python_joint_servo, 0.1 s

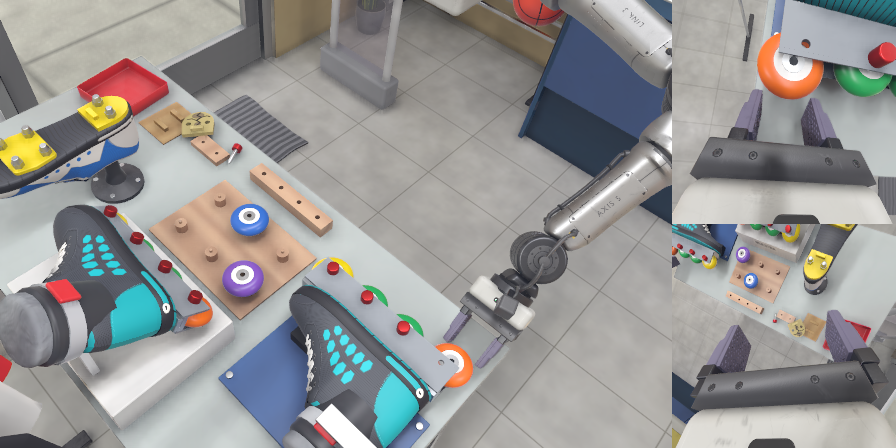R joints 68 50 -38 127 -104 88 33, 485 -192 391, 54 43 -72, 56 -82 -7, 94. L joints 71 79 -106 93 24 -14 -110, 530 551 56, 77 0 -64, -1 -100 0, 50. Torso joints 382. Camera 988 645 865, -47 -39 -79, -69 72 6
right.servo_j([1.188, 0.867, -0.667, 2.209, -1.812, 1.537, 0.582])
right.gripper.move(0.094)
left.servo_j([1.238, 1.379, -1.847, 1.617, 0.412, -0.240, -1.927])
left.gripper.move(0.050)
torso.move(0.382)

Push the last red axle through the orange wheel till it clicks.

left.servo_j([1.253, 1.362, -1.855, 1.606, 0.434, -0.247, -1.940])
